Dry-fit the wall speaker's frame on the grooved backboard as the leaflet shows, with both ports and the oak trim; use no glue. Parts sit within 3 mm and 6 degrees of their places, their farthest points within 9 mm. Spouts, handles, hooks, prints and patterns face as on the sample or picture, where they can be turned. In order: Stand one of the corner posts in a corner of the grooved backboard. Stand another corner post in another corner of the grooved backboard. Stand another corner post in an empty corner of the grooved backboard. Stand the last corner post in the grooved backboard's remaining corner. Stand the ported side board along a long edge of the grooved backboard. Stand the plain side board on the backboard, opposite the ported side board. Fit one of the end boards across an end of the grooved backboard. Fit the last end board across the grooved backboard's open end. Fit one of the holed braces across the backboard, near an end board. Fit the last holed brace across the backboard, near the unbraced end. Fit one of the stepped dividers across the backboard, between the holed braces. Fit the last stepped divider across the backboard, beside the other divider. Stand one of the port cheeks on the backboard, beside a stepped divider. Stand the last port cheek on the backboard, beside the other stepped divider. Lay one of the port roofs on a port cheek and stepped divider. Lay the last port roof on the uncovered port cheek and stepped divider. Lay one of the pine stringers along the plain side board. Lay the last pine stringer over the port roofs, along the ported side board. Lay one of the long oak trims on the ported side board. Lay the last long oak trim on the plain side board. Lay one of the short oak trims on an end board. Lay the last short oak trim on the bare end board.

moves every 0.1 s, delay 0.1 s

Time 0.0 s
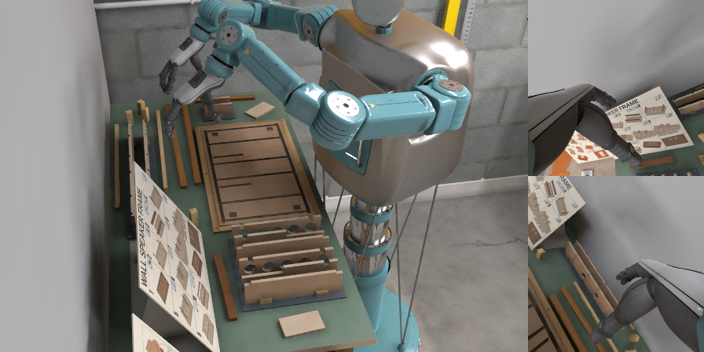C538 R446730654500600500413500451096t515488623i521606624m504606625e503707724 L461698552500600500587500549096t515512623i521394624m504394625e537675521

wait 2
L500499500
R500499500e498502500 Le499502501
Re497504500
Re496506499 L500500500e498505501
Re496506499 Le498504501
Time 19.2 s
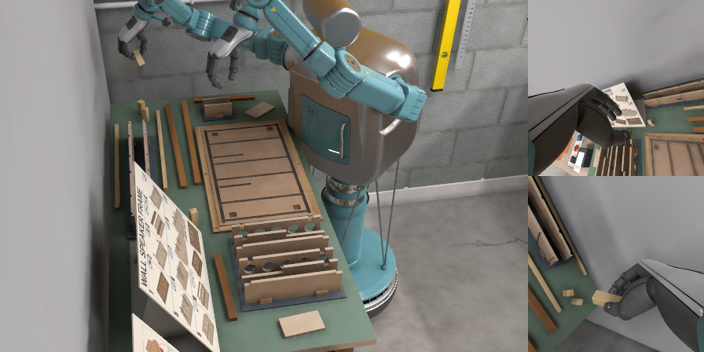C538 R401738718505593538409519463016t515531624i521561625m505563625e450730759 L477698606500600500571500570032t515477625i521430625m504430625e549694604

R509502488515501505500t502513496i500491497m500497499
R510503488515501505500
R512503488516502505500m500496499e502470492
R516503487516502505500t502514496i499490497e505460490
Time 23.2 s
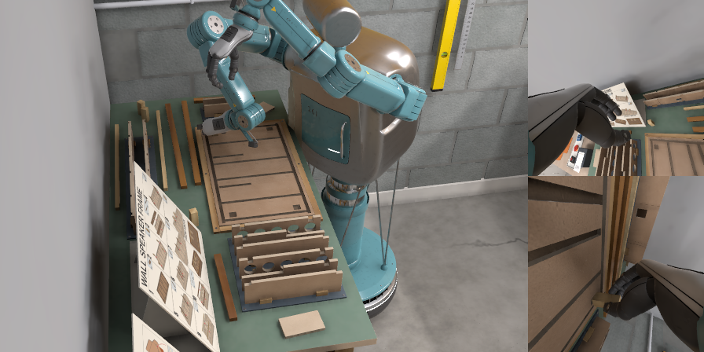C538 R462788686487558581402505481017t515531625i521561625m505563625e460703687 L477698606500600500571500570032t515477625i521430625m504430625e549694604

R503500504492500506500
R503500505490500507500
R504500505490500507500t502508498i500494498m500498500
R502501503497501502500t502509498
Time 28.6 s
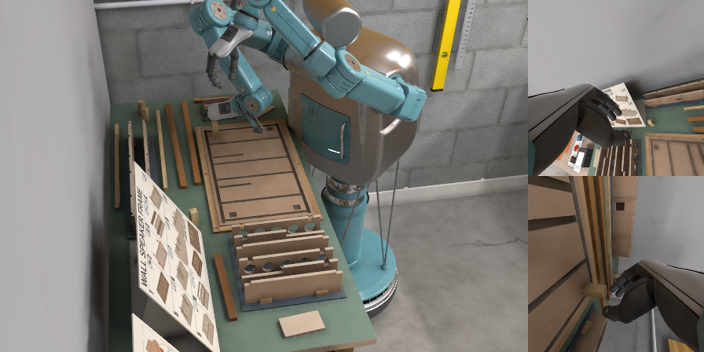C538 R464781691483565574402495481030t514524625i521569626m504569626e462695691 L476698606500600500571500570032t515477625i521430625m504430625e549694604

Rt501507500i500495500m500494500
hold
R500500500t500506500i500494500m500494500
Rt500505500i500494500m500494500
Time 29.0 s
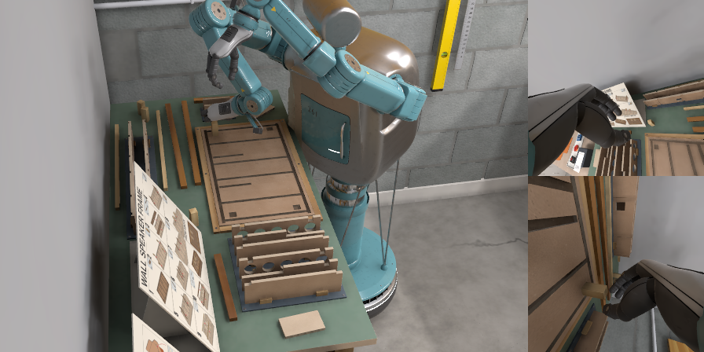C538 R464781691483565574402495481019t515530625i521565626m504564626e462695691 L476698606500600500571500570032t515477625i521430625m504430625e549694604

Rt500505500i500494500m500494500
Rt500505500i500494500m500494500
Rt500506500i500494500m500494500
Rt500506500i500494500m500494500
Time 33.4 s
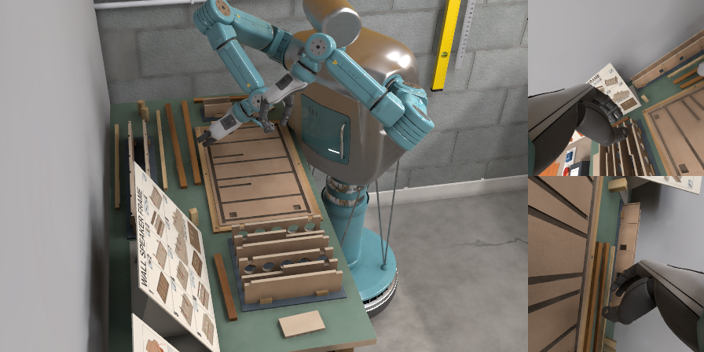C538 R461779653453573550431506427032t515523624i521570625m504570625e465693689 L514724588499600499593501538021t515471624i521435625m504435626e592713567

R497498461498481496500e499499502 L541528480500513499500
R497498461498480495500 L541529481501513499500
R497499461497480495500 L540529481501512499500
R497499461497480495500 L540529480500512500500
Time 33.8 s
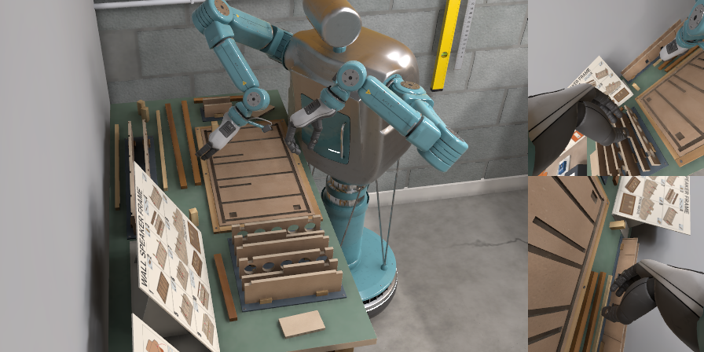C538 R460778636446577534454507411032t515523624i521570625m504570625e464694690 L531736580500600500598500521021t515471624i521435625m504435626e614725565

R497499460498480495500 L541529480500513500500
R496498460498480496500e495506501 L541528481500513500500
R496499461498481496500 L540528481500512499500
R496499461498481495500 L539527481500512499500
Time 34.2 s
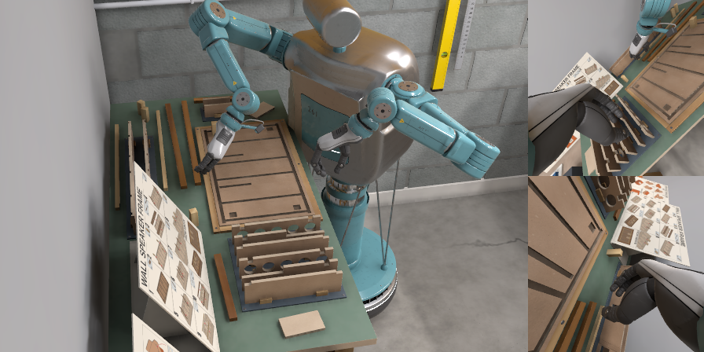C538 R458778621444581518478507403032t515523624i521570625m504570625e462696691 L545747573499600500600501505021t515471624i521435625m504435626e631731569

R496499461498480495500 L533524484500510499500
R495499461497480495500 L525517488500508500500
R496499460497480495500 L515510493500505500500
R496499460498480495500e494520493 L506505496
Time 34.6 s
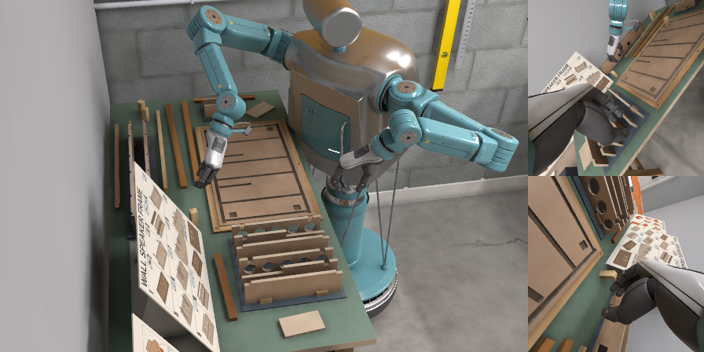C538 R456777602448585499510505401032t515523624i521570625m504570625e459703689 L559756567500600500600500491021t515471624i521435625m504435626e647733579

R496499461498480496500e496521490
R495499462498481496500e499522486
R496503468498484497500
R497512480498490498500
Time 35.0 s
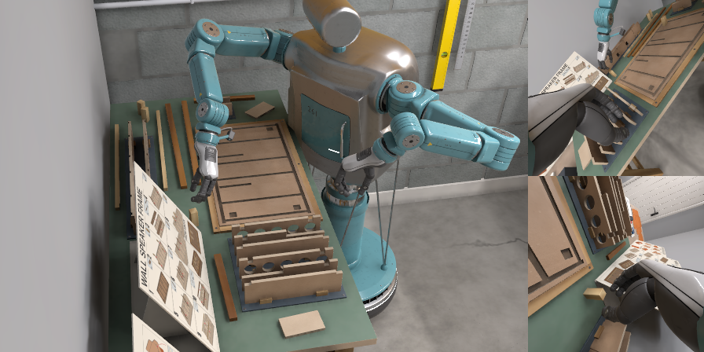C538 R455777586456588484535501406032t515523624i521570625m504570625e458712683 L559756567500600500600500491021t515471624i521435625m504435626e647733579

R498513491499495499500 L500499500
R499507497
hold
hold
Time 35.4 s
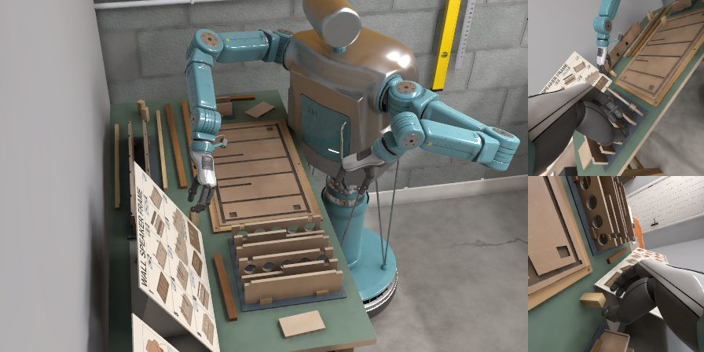C538 R455781583457588481539500408032t515523624i521570625m504570625e458716682 L559756567500600500600500491021t515471624i521435625m504435626e647733579

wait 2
R500507501
R500514501500501500500
R500520501
R500522500
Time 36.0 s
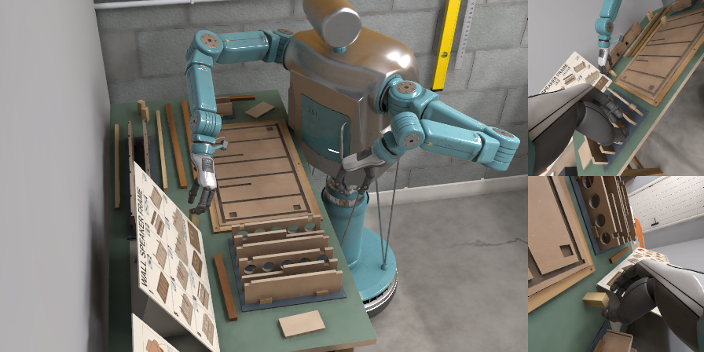C538 R455785584457588482539500408032t515523624i521570625m504570625e458718681 L559756567500600500600500491021t515471624i521435625m504435626e647733579

R500521500e498516497
R500518500e498514499
R500510500e499508499
Re499504501
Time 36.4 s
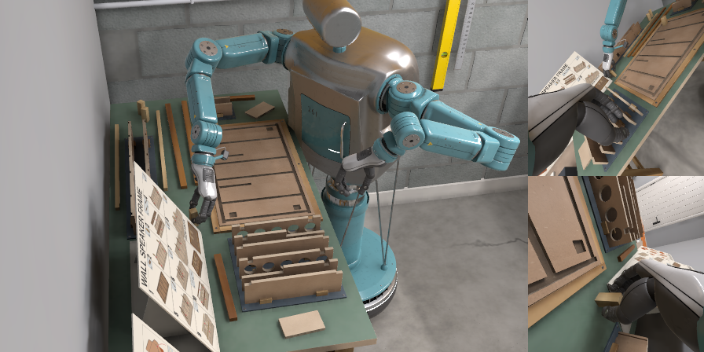C538 R455793584457588482539500408032t515523624i521570625m504570625e457723680 L559756567500600500600500491021t515471624i521435625m504435626e647733579

hold
Rt500504500i500497500m500498500
Rt500506500i500491500m500492500
Ri500494500m500490500
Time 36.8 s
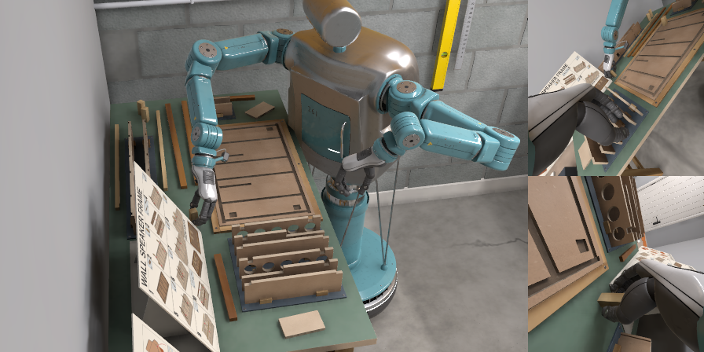C538 R455793584457588482539500408031t515524624i521570625m504570625e457724681 L559756567500600500600500491021t515471624i521435625m504435626e647732579

Rt500505500i500494500m500495500
Rt500504500i500496500m500496500
Rt500505499i500496499m500498500
Rt502518494i499488495m500494497
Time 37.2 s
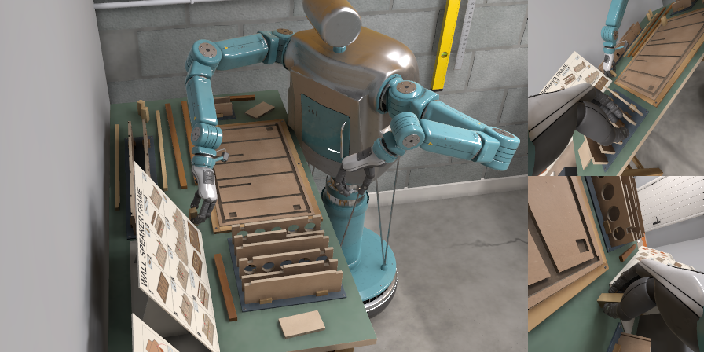C538 R455793584457588482539500408017t515529625i521562626m504561626e457724681 L559756567500600500600500491021t515471624i521435625m504435626e647732579

Rt503529488i499482492m500490495
Rt503527489
Rt503527489i499482493m500490496
hold
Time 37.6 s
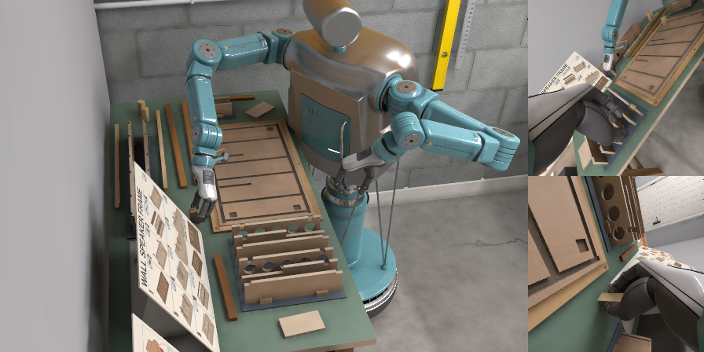C538 R455793584457588482539500408014t515532624i522561625m504561625e457724681 L559756567500600500600500491021t515471624i521435625m504435626e647732579

Rt503526490i498483494
Rt502524491i498484494
Rt502522492i499485495m501491497
R501496500t501511497i500492498m501496499
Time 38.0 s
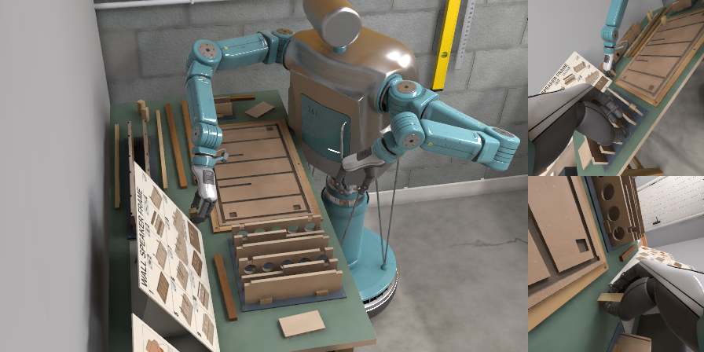C538 R455793584457588482539500408014t515532624i521561625m503560625e457724681 L559756567500600500600500491021t515471624i521435625m504435626e647732579

R502489501500500501500t500501500i501500500m500500499
R511485503502502503500t500501500m500499500
R526486505504505506500e506489496
R539488507504507509500m500499500e512488488
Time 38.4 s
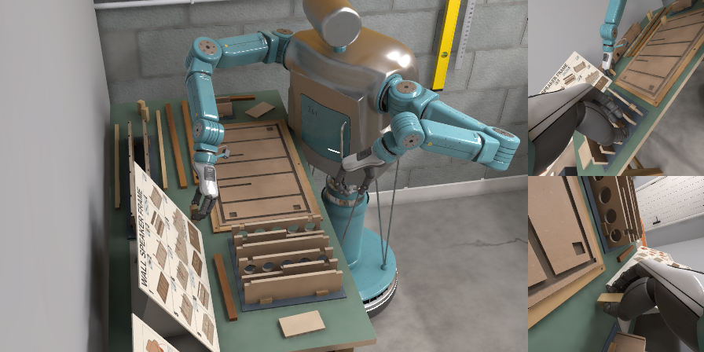C538 R456789584455588483538501407017t515530625i522562626m504562625e457721681 L559756567500600500600500491021t515471624i521435625m504435626e647732579

R546490508504508511500e520483482
R547491508505508511500i499498499m500498499e527481477
R545494509506508511500t500504499e531486474
R535501507504507508500e527492478
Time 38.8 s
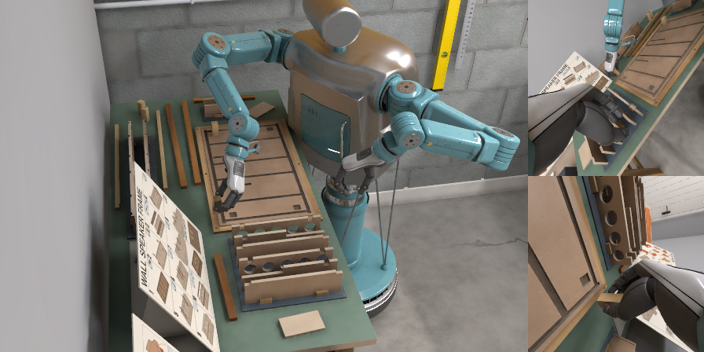C538 R476784588440580495525513404017t515529625i521562625m504561626e468714672 L559756567500600500600500491021t515471624i521435625m504435626e647733579

R519509504502504504500i500499500e513503488
R506512502t501507498i500497499m500497499e503511493
R501507500t501511497i500494498m500496498e499508498
Rt501512497i500492498m501495498e499503500
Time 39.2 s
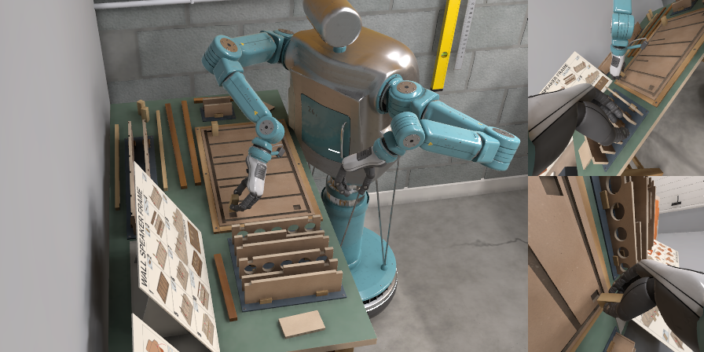C538 R483787590436577501519517403016t515530624i521562625m504561626e471716668 L559756567500600500600500491021t515471624i521435625m504435626e647733579

Rt501513497
Rt501514496i499492497
Rt501513496i499492497m500495498
Rt501511497i499494498
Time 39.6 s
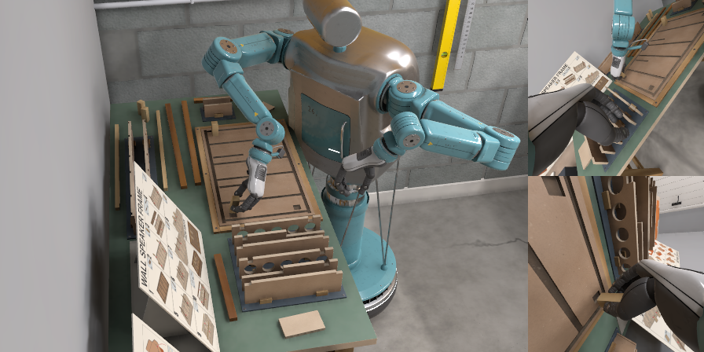C538 R483787590436577501520517403015t515531624i521561625m505561625e471716668 L559756567500600500600500491021t515471624i521435625m504435626e647732579

Rt500510497m500496498
hold
R500500500500500501500t500509497
R501503500499500506500t501510497e502507496
